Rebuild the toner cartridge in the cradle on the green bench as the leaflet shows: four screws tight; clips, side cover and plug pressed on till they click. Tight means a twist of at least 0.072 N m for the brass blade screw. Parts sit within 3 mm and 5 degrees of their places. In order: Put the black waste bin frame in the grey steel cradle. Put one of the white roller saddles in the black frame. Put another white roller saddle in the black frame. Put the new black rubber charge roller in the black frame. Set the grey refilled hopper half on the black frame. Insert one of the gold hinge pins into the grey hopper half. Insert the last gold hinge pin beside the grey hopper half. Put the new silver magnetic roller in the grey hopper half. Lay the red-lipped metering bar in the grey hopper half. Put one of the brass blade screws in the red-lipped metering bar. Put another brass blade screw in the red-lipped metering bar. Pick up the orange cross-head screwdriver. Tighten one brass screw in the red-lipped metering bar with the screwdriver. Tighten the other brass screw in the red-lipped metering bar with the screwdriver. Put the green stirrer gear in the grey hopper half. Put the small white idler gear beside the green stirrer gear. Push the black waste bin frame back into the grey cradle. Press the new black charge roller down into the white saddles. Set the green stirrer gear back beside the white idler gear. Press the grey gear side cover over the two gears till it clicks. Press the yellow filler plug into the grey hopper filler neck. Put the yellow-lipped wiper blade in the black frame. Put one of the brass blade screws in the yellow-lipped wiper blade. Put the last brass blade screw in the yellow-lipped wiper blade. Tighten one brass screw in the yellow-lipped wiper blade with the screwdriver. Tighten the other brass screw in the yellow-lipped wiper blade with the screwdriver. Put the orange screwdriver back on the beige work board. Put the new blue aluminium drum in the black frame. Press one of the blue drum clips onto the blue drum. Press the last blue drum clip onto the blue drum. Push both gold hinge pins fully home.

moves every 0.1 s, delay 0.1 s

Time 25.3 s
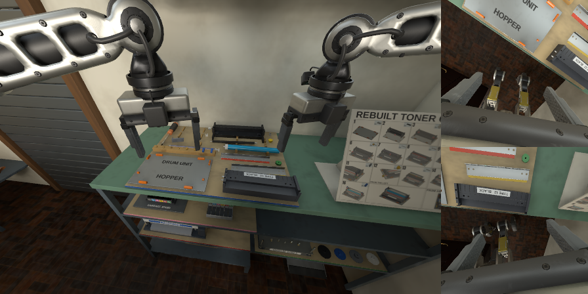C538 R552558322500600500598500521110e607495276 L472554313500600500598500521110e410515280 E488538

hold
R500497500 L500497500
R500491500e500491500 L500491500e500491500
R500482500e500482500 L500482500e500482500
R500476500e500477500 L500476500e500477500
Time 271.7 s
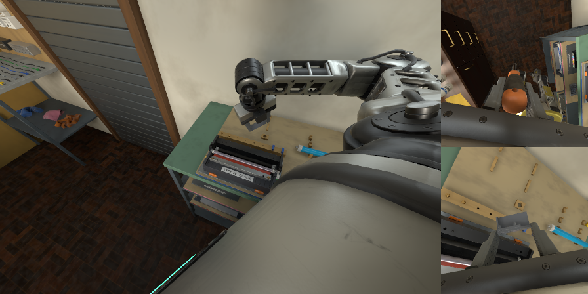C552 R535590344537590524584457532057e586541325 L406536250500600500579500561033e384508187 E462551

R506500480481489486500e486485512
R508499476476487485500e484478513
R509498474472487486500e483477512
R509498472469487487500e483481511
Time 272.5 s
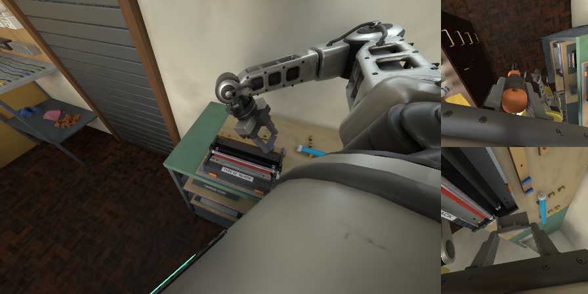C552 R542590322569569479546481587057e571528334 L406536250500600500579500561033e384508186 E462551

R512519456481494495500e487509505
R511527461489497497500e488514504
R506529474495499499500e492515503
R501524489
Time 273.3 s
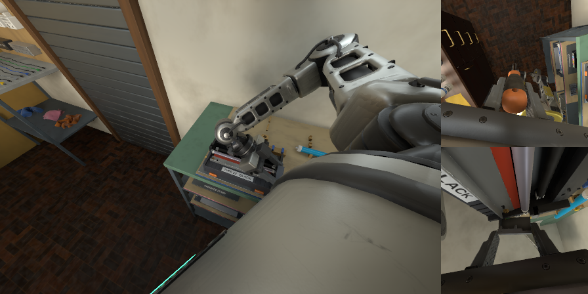C552 R546604303576557469538500593056e564535337 L406537250500600500579500561033e385508187 E462551

hold
R501503502
R501505502
R500507502
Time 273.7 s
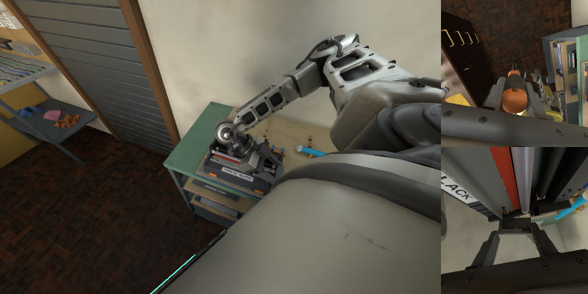C552 R546604303576557469538500593056e564535337 L406537250500600500579500561033e384508187 E462551

R501508502
R502509503
R502508503
R502508504
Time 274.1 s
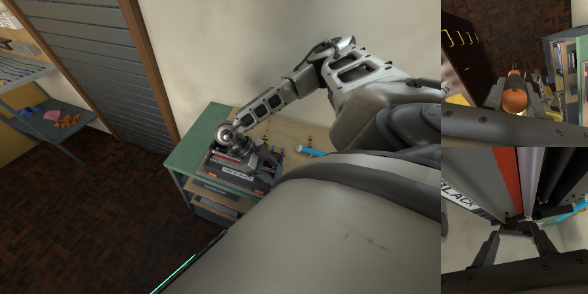C552 R546606303576557468539501592055e563536337 L406537250500600500579500561033e385508187 E462551

R502508504502499500490
R502508505
R501506504
hold
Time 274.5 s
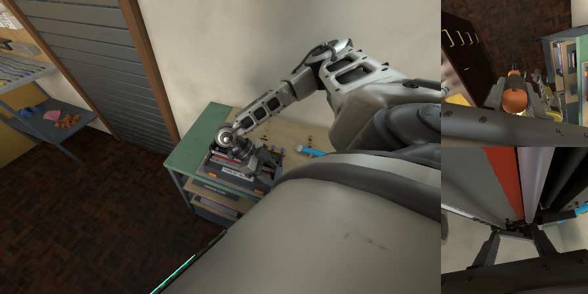C552 R546608303576556467538502592054e562537337 L406537250500600500579500561033e384508187 E462551

hold
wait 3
R501507504
R501509504
hold
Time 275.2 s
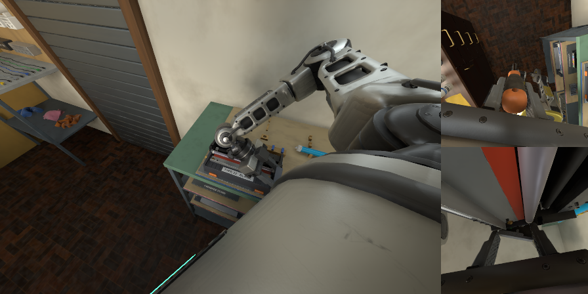C552 R546608303576556467538502592054e562537337 L406537250500600500579500561033e385508187 E462551

hold
R501505503503499502500
R501502502502500501500
R501499501501500500500
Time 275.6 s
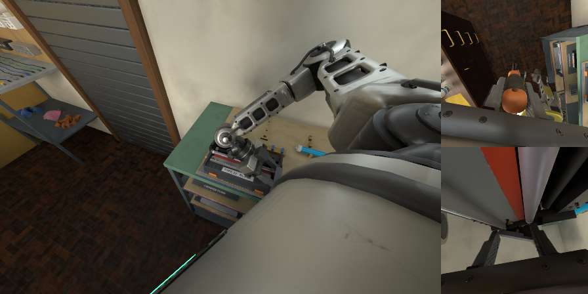C552 R546608303576556467538502592054e562537337 L406537250500600500579500561033e384508187 E462551

R500496500500500500500
hold
hold
hold
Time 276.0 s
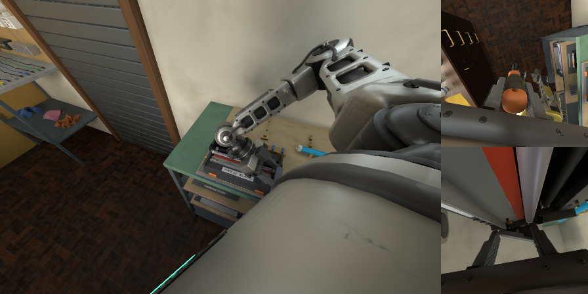C552 R546607303576556467539502592054e563537337 L406536250500600500579500561033e384508186 E462551

hold
R501499501
R501500502501499500500
R502501503503498500500
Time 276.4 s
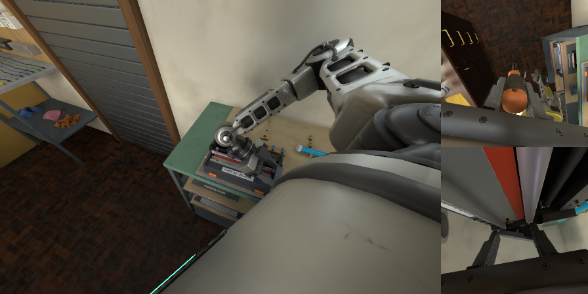C552 R546607303576556467539502592054e563537337 L406536250500600500579500561033e384508186 E462551

R502503504
R502504504502499500500
R502505504
R501505504
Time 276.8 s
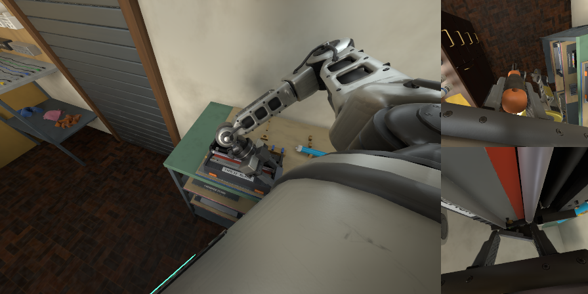C552 R546608303575557468538502592054e563537337 L406537250500600500579500561033e384508187 E462551

R501505504
hold
hold
hold
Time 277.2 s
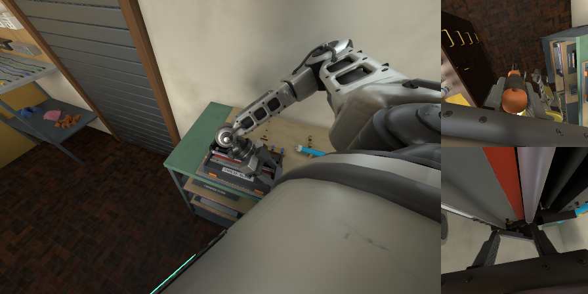C552 R546608303576557467538502592054e563537337 L406537250500600500579500561033e384508187 E462551

R501506504
R501507504
R501508504
hold
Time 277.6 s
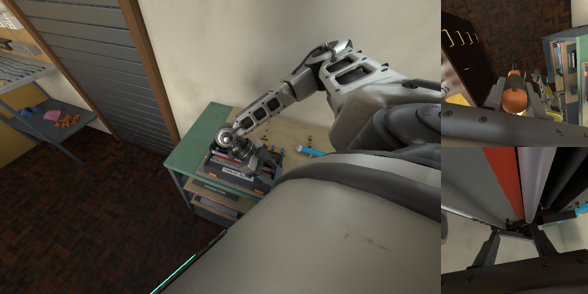C552 R546608303576556467538502592054e563538337 L406537250500600500579500561033e385508187 E462551

hold
hold
R501505503502499501500
R501502502
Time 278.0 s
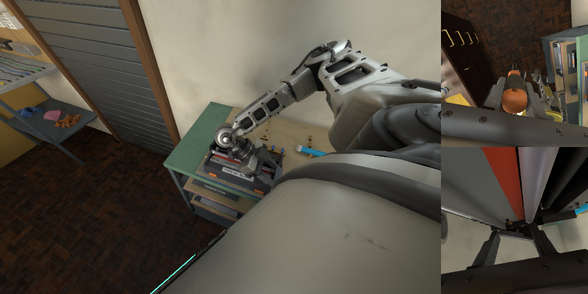C552 R546608303576556467538502592054e563538337 L406537250500600500579500561033e385508187 E462551

R501499501501500500500
R500496501500500500500
hold
R500498500
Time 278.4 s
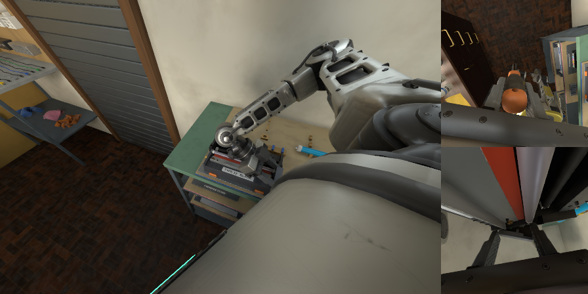C552 R546607303576556467539503592054e563537336 L406536250500600500579500561033e384508186 E462551

R500499500500499499500
hold
hold
hold
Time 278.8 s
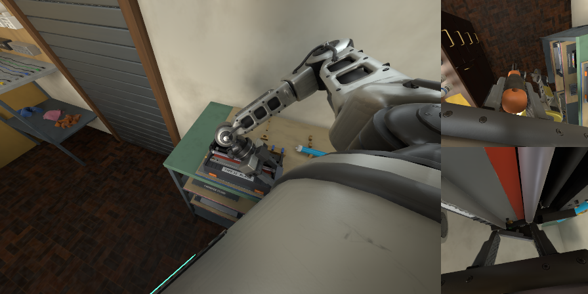C552 R546607303576556467538502592054e563537337 L406536250500600500579500561033e384508186 E462551

R501500502502499500500
R502501503503499500500
R502503504503499500500
R502504504
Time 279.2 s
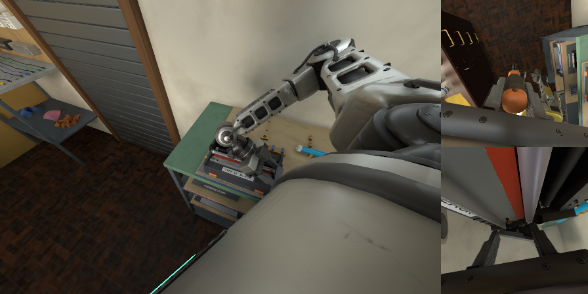C552 R546608303575557468538502592054e564537337 L406537250500600500579500561033e384508187 E462551

R502505504
R502505504
R501505504
hold
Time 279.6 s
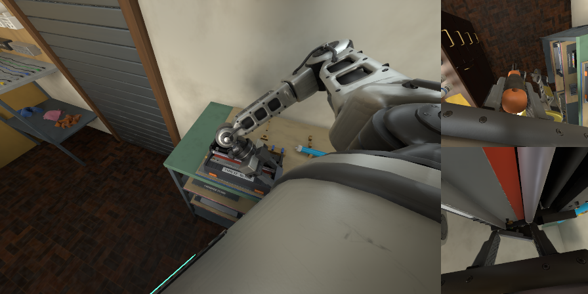C552 R546608303576556467538502592054e563538337 L406537250500600500579500561033e385508187 E462551

hold
R502506504
R502507504
R502508504
hold
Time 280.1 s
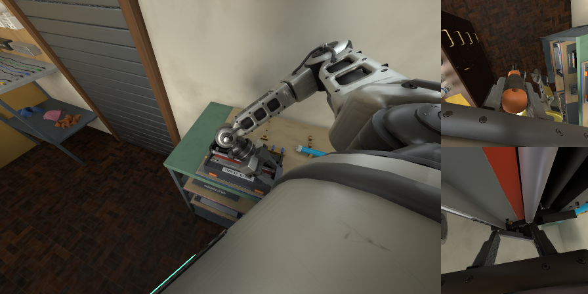C552 R546608303576556467538502592054e563538337 L406537250500600500579500561033e385508187 E462551

hold
R501505503502499501500
R501501502
R501498501501500500500
R500496500
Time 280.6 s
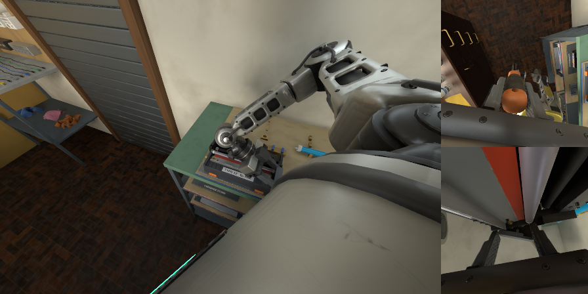C552 R546608303576556467538502592054e563537337 L406537250500600500579500561033e384508186 E462551

R500496500
Re498497501
hold
R501499500499499499500
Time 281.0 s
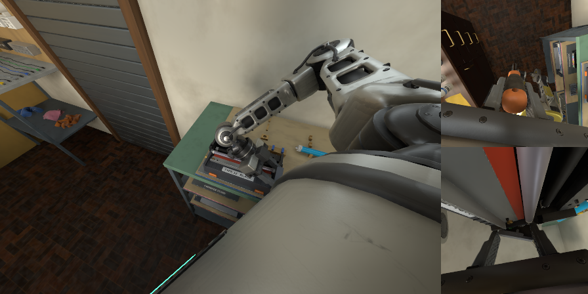C552 R546607303576556467539502592054e563537337 L406536250500600500579500561033e384508186 E462551

hold
hold
hold
R501500502502499500500
R502501503503499501500
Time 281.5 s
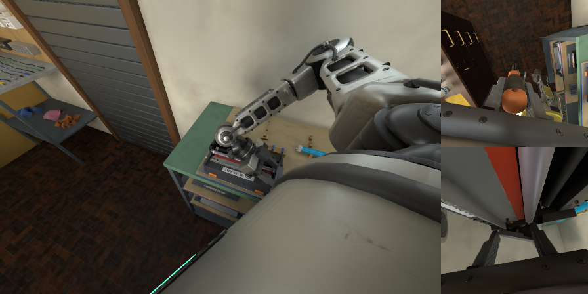C552 R546607303576556467538502592054e563537337 L406536250500600500579500561033e384508186 E462551

R502503503
R502505504
R502506504
R502505504502499499500
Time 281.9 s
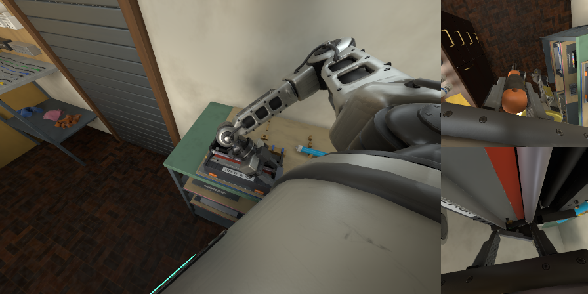C552 R546608303575557467538502592054e563537337 L406536250500600500579500561033e384508187 E462551

hold
R502505504
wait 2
R502506504
R502507504
R502508504
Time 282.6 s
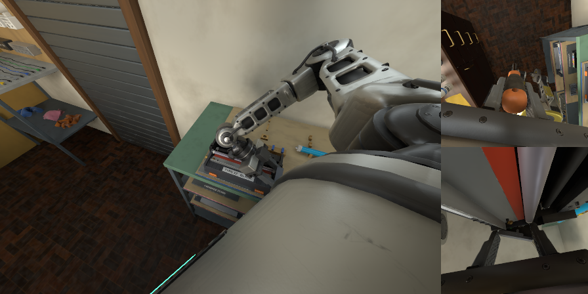C552 R547608303576556467538502592054e563537337 L406537250500600500579500561033e385508187 E462551

hold
hold
R501505503502499501500
R501501502
R501498501501500500500
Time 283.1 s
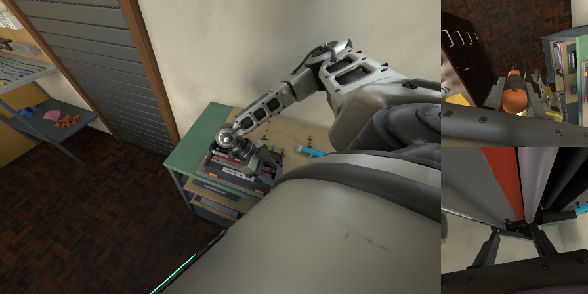C552 R546608303576556467538502592054e563537337 L406537250500600500579500561033e384508187 E462551

R500496501
R500496500
R501498500500499499500
hold
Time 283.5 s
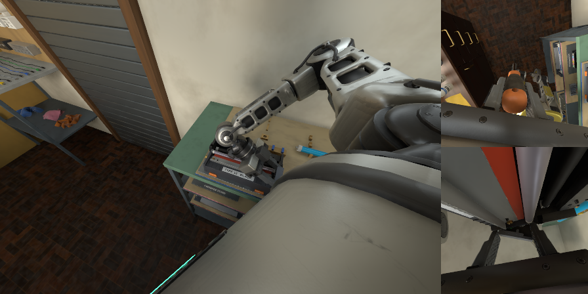C552 R546607303576556467539502592054e563537336 L406536250500600500579500561033e384508186 E462551

hold
hold
R501500501
R502500503502499500500
R502502504503499500500
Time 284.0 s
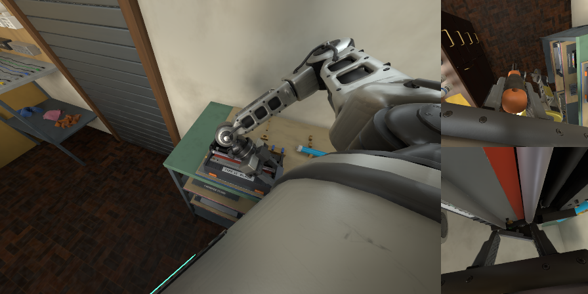C552 R546607303576556467539502592054e564537336 L406536250500600500579500561033e384508186 E462551

R502504503
R502505504
R502505504
R502505504502498500500
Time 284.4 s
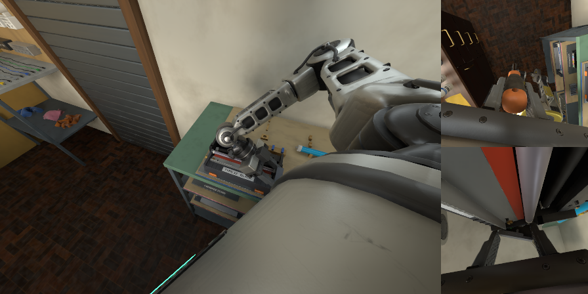C552 R547608303576557467539502592054e563537337 L406536250500600500579500561033e385508187 E462551

hold
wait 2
R502506504
R502507504
R502508504
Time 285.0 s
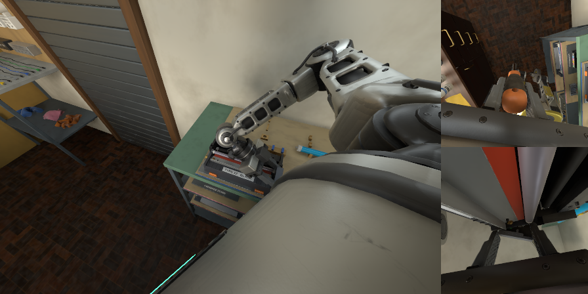C552 R547608303576556467538502592054e563537337 L406537250500600500579500561033e385508187 E462551

hold
hold
R501505503502499501500
R501501502502499500500
R501499501501500500500
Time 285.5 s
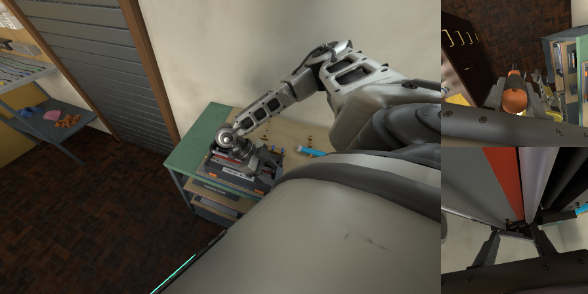C552 R546608303576556467538502592054e563538337 L406537250500600500579500561033e384508187 E462551

R501496501500500500500
R500496500
R500498500500499499500
hold
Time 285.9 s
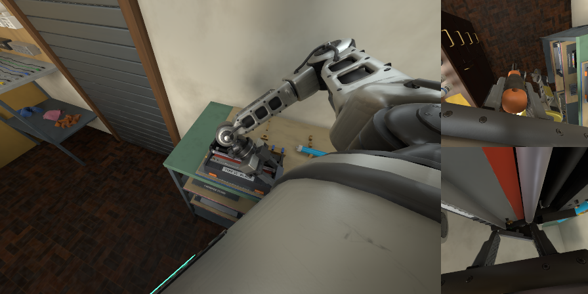C552 R546607303576556467539502592054e563537336 L406536250500600500579500561033e384508186 E462551

R501499500
hold
R502500502501499500500
R502501503503499500500
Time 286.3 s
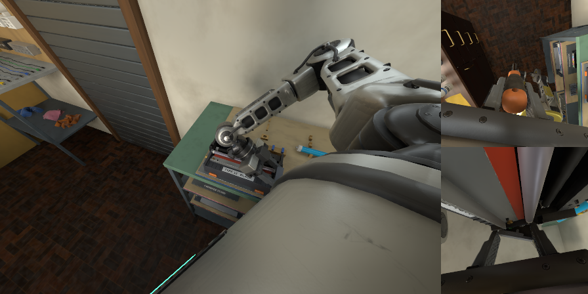C552 R546607303576557467538502592054e564537336 L406536250500600500579500561033e384508186 E462551

R502503503
R502504503e496500501
R502505504e494498502
R502505504e496500501
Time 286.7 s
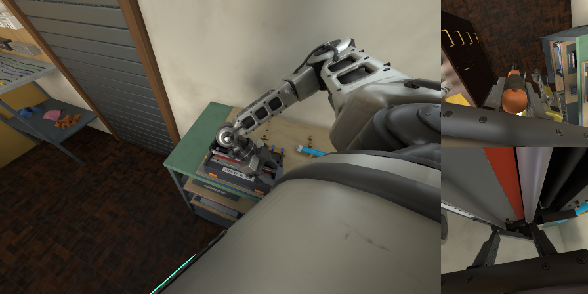C552 R547608303576557467539502592054e563536337 L406536250500600500579500561033e385508187 E462551

hold
hold
hold
hold
R502505504
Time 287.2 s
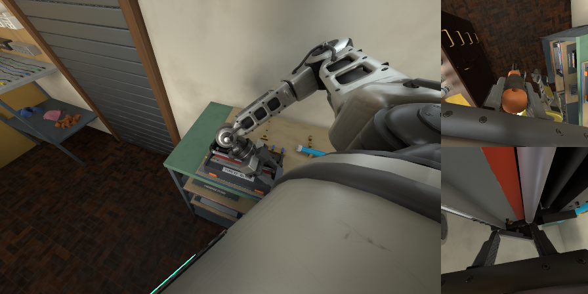C552 R547608303576556467539502592054e563537337 L406537250500600500579500561033e385508187 E462551

R502506504
R502507504
R502508504
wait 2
R502504503502499501500
R501501502
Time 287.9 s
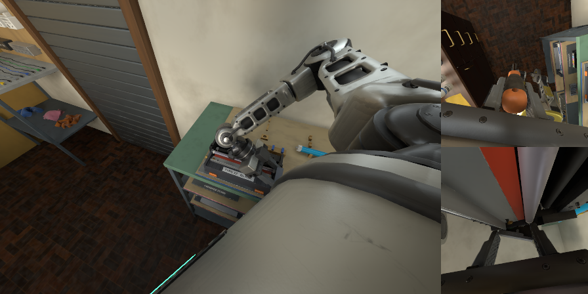C552 R547608303576555467539502592054e563537337 L406537250500600500579500561033e385508187 E462551

R501498501501499500500
R501496500500500499500
hold
R501498500
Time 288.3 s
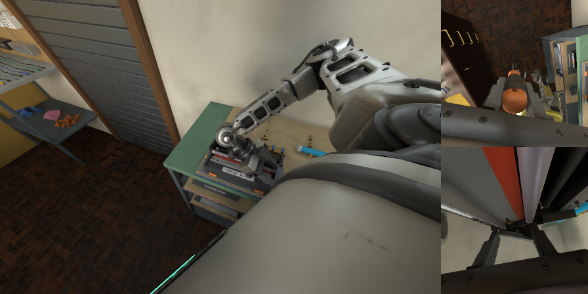C552 R546607303576556467539502592054e563537337 L406536250500600500579500561033e384508186 E462551

hold
R501498500499499499500
hold
hold
